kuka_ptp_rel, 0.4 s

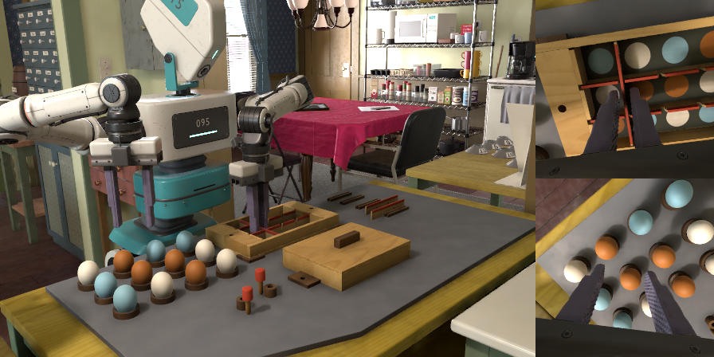R joints 142 70 -125 101 -71 101 -103, 404 -407 138, 0 0 -100, 76 65 0, 55. L joints 108 -8 -103 67 112 -83 67, 452 -99 44, 0 0 -100, 9 100 0, 16. Torso joints 282. Base. Camera 1308 -964 494, -66 70 -26, 73 68 -3

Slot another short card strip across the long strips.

L: PTP_REL {A1 1.22, A2 0.18, A3 1.36, A4 -0.68, A5 0.63, A6 -1.85, A7 -0.94}
